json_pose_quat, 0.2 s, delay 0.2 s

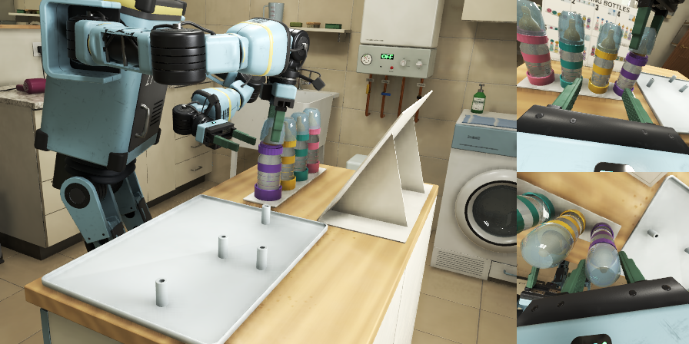R 445 -224 168, -12 -3 -99, 25 -97 0, 57. L 358 -91 103, 89 -43 -18, -44 -90 -1, 74. Base. Camera 509 -1300 416, -8 95 -31, 99 10 5
{"right": {"position": [0.445, -0.224, 0.168], "rotation": [0.008, 0.990, 0.128, -0.062], "gripper": 0.057}, "left": {"position": [0.358, -0.091, 0.103], "rotation": [0.141, 0.746, -0.174, 0.627], "gripper": 0.074}, "base": [0.000, 0.000, 0.000]}

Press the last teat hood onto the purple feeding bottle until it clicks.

{"right": {"position": [0.439, -0.225, 0.161], "rotation": [0.007, 0.991, 0.128, -0.045], "gripper": 0.047}}
